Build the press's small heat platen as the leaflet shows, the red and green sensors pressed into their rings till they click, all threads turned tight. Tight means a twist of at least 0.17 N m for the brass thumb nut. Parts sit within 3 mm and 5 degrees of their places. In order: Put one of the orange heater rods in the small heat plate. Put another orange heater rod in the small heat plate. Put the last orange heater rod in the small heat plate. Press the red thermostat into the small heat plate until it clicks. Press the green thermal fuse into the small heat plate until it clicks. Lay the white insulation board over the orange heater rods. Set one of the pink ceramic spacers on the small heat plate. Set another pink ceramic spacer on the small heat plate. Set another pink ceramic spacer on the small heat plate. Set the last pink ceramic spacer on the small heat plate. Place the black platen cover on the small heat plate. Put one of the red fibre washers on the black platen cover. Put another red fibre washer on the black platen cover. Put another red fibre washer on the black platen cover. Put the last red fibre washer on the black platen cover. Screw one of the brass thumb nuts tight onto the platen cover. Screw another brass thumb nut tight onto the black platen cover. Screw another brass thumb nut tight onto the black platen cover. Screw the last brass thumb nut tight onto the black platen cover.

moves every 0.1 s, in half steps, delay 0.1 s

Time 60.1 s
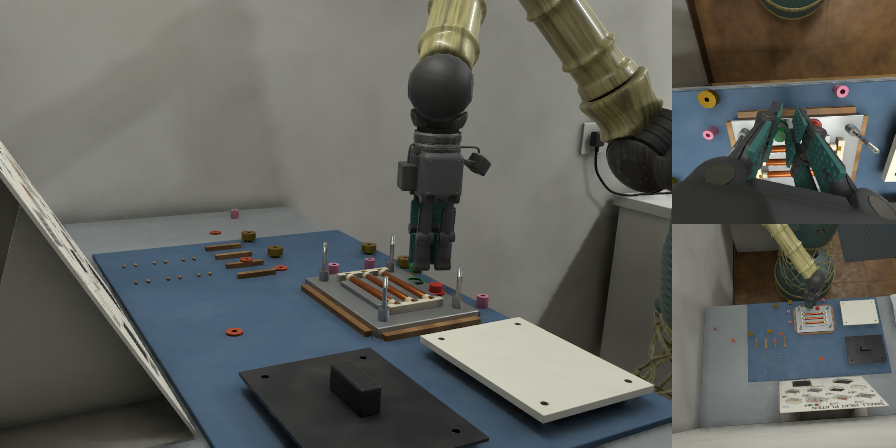C514 R536567487500600500515500401016e567440581

R502512501
hold
hold
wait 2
R501502498500500500511
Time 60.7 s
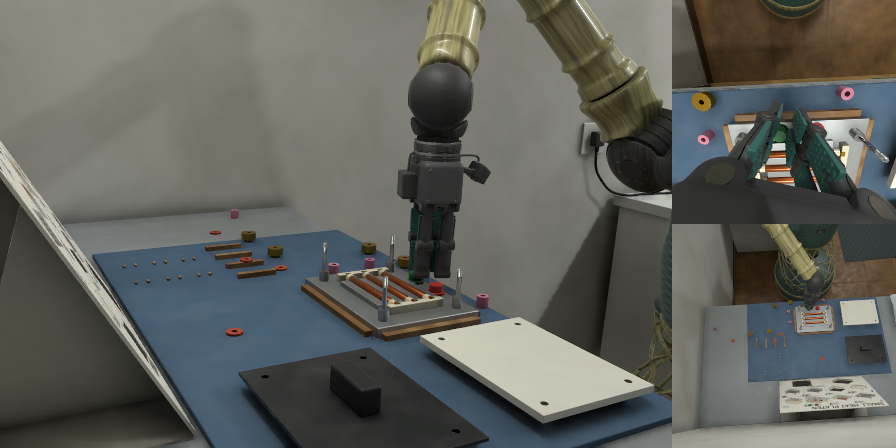C514 R536569487500600500515500401016e566440580

hold
hold
R500498500
R500498500500502500500
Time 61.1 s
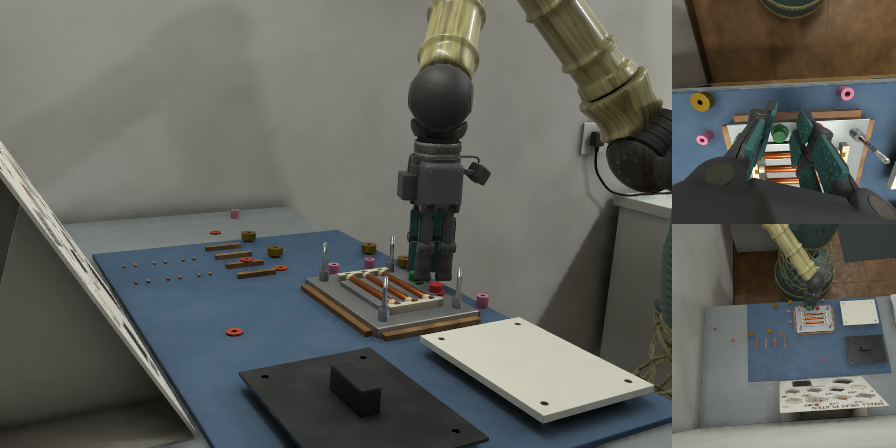C514 R536569487500600500515500401027e566440580

R500500500500508500500
R498500499500516500500
R498498499500524500500
R496498500500528500500
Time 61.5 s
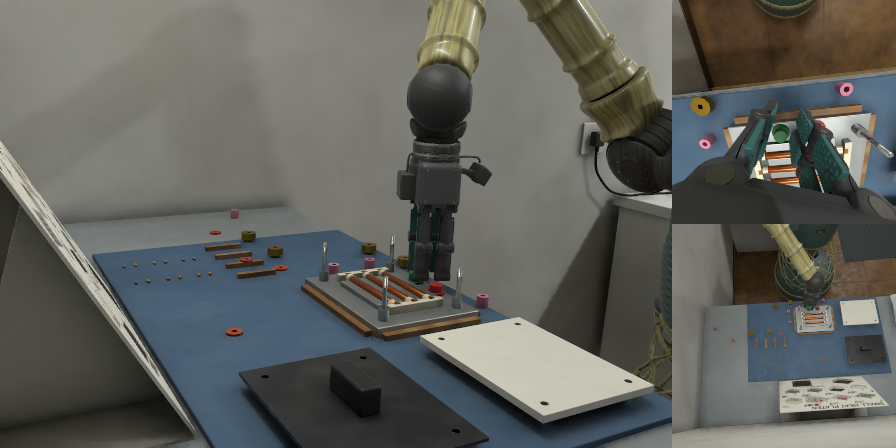C514 R536569487500600500509500400027e567440579

R496500500500528500500
R497500498502528501500
R498500499502528501500
R498498499500528500500
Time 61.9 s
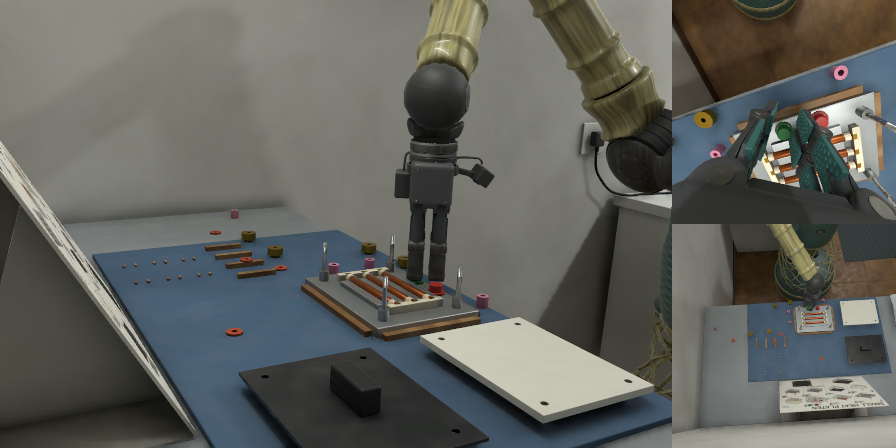C514 R535569487500600500485500401027e570438575

R496498500500530500500
R496500500500530500500
R497500498500528500500
R496500500500528500500
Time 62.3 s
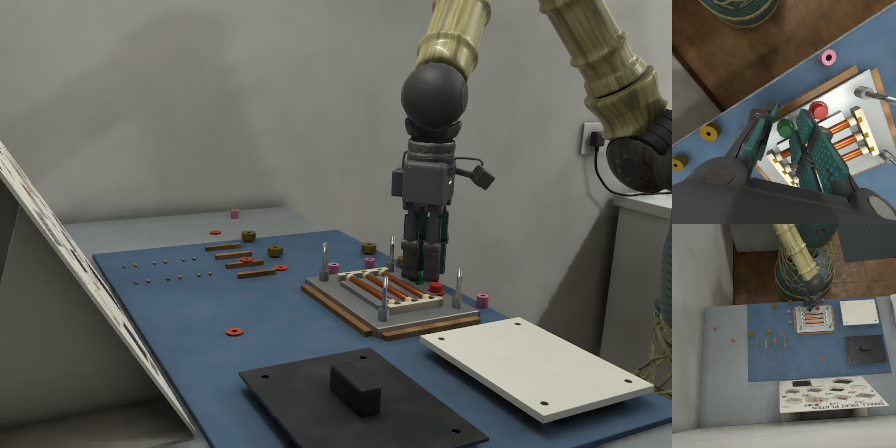C514 R534569487500600500464500407028e573435571

R496500500500528500500
R497498498500528500500
R498498499500528500500
R497500501502528501500
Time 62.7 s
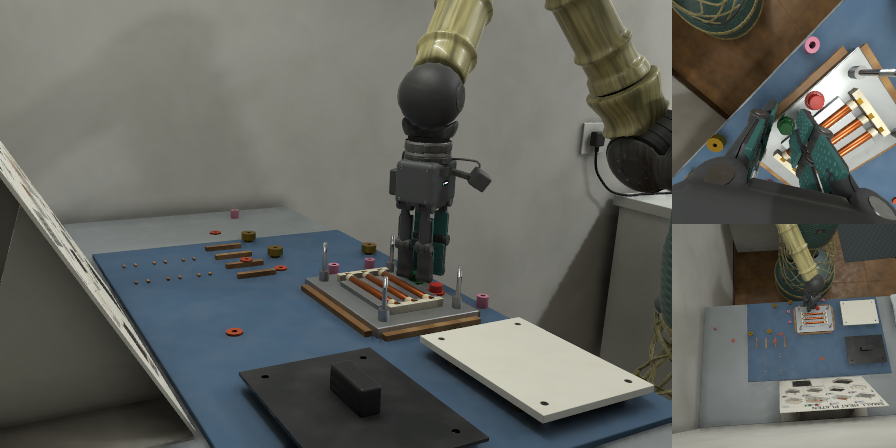C514 R533569487500600500445500417027e576434568

R496500500502528501500
R497500498500528500500
R498500499500528500500
R497500501500530500500
